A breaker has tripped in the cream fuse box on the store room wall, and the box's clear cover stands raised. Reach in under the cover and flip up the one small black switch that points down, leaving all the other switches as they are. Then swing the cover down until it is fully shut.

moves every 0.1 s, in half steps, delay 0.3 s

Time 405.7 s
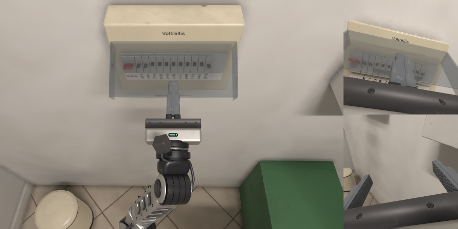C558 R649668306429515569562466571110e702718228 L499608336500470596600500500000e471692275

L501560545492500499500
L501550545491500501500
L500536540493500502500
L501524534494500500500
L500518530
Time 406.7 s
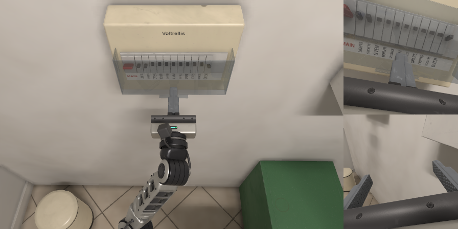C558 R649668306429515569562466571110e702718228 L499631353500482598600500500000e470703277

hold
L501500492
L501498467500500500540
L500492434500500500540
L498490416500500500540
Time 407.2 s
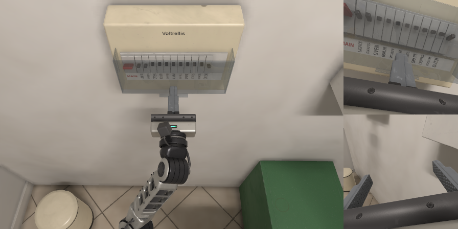C558 R649668306429515569562466571110e702718228 L499632353500483598600500500000e470703277

L499492415500500500540
L500494417500500500540
L500494428500500500530
L501496445
L500498470
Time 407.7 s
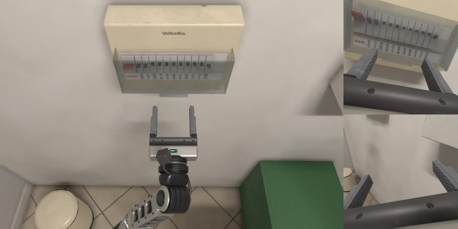C558 R649668306429515569562466571110e702718228 L499630332500482598600500500098e464702271

hold
hold
hold
hold
hold
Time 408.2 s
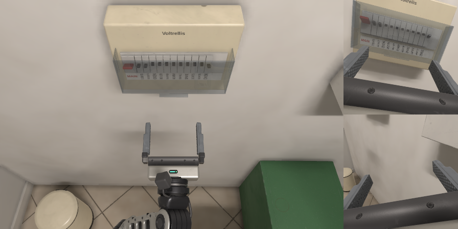C558 R649668306429515569562466571110e702718228 L499629325500482598600500500110e462701269

hold
hold
hold
hold
hold
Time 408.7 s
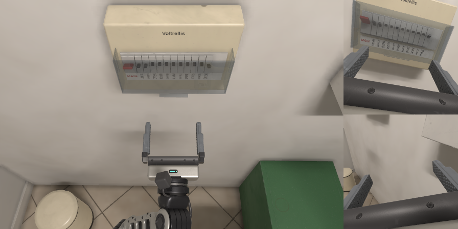C558 R649668306429515569562466571110e702718228 L499629325500482598600500500110e462701269

hold
hold
hold
hold
hold
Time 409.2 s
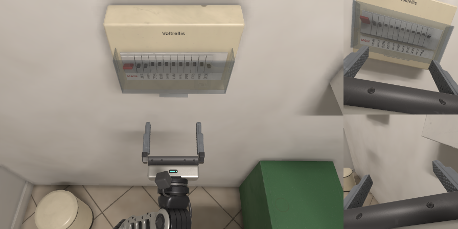C558 R649668306429515569562466571110e702718228 L499629325500482598600500500110e462701269

done
